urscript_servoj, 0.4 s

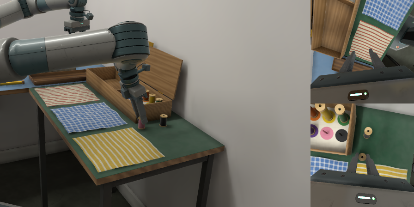R joints 110 39 -123 114 -106 60 -100, 639 -210 805, 35 0 -94, -1 -100 0, 28. L joints 100 50 -82 112 101 -102 3, 545 265 955, 0 0 -100, -87 -49 0, 54. Torso joints 568. Base. Camera -29 -1290 1382, 52 77 -37, 84 -53 8
servoj([1.9203, 0.6738, -2.1524, 1.9902, -1.8414, 1.0471, -1.7411]) # right
rq_move(199) # right
servoj([1.7371, 0.8675, -1.4231, 1.9532, 1.7712, -1.7807, 0.0582]) # left
rq_move(147) # left
set_torso([0.568])
set_base([0.000, 0.000, 0.0000])

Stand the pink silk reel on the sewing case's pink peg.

servoj([2.0110, 0.6827, -2.1311, 1.9949, -1.7318, 1.0861, -1.7988]) # right
rq_move(205) # right
servoj([1.7381, 0.8675, -1.4227, 1.9530, 1.7722, -1.7815, 0.0584]) # left
set_base([0.000, 0.000, 0.0004])
